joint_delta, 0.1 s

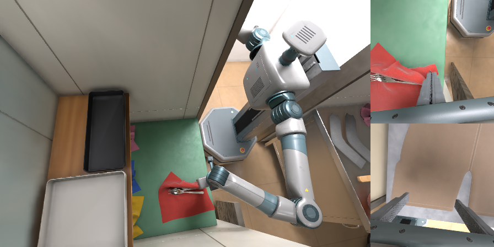R joints 93 51 -83 124 97 -97 74, 492 -239 930, 0 0 -100, 0 -100 0, 128. L joints 100 81 -104 117 89 -86 -44, 464 485 851, 0 0 -100, -99 -17 0, 2. Torso joints 611. Base. Camera 697 551 1850, -16 -38 -91, -98 14 12

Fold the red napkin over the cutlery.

L498507501491500500510501
